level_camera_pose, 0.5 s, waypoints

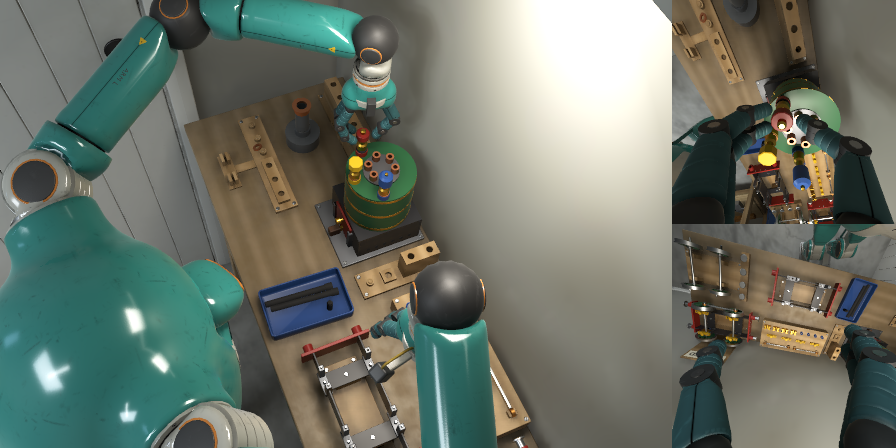R 124 873 273, 1 100 0, -61 1 80, 126, tips 0 -75 146, 12 74 147, -12 74 147. L 71 1024 756, -2 100 1, 100 2 6, 26, tips 0 22 145, 12 -21 147, -12 -21 147. Base. Camera 1277, 2 87 48, 100 -2 0
R531718318501600500439501580126t500500500i500500500m500500500 L518756439498600501600502506026t500500500i500500500m500500500 B500500500

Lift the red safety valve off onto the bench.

R531718318500600500440500580126 L518756439499600501542501409026m500499499
